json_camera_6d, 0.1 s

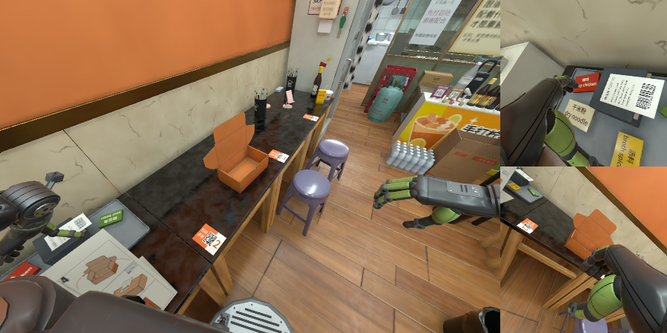R 335 109 386, -21 58 79, -77 -60 24, 56, tips 15 12 125, 21 82 125, 4 82 125, -12 83 121, -28 85 109. L -579 224 486, 0 72 69, 96 -20 21, 96, tips 15 26 114, 21 -120 115, 4 -121 116, -12 -122 112, -28 -118 91. Base. Camera 648, 0 -72 -70
{"right": {"position": [0.335, 0.109, 0.386], "rotation": [-0.609, 0.555, -0.567, -0.765, -0.599, 0.235], "gripper": 0.056, "thumb": [0.015, 0.012, 0.125], "index": [0.021, 0.082, 0.125], "middle": [0.004, 0.082, 0.125], "ring": [-0.012, 0.083, 0.121], "little": [-0.028, 0.085, 0.109]}, "left": {"position": [-0.579, 0.224, 0.486], "rotation": [-0.289, -0.666, 0.688, 0.957, -0.200, 0.208], "gripper": 0.096, "thumb": [0.015, 0.026, 0.114], "index": [0.021, -0.120, 0.115], "middle": [0.004, -0.121, 0.116], "ring": [-0.012, -0.122, 0.112], "little": [-0.028, -0.118, 0.091]}, "base": [0.000, 0.000, 0.000]}

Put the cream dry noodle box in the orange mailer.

{"right": {"position": [0.335, 0.109, 0.387], "rotation": [-0.609, 0.554, -0.567, -0.765, -0.600, 0.235], "gripper": 0.056, "thumb": [0.015, 0.012, 0.125], "index": [0.021, 0.082, 0.125], "middle": [0.004, 0.082, 0.125], "ring": [-0.012, 0.083, 0.121], "little": [-0.027, 0.085, 0.109]}, "left": {"position": [-0.606, 0.259, 0.465], "rotation": [-0.541, -0.584, 0.605, 0.841, -0.376, 0.389], "gripper": 0.095, "thumb": [0.015, 0.027, 0.114], "index": [0.021, -0.120, 0.115], "middle": [0.004, -0.122, 0.116], "ring": [-0.012, -0.122, 0.112], "little": [-0.028, -0.118, 0.091]}, "base": [0.000, 0.000, 0.000]}
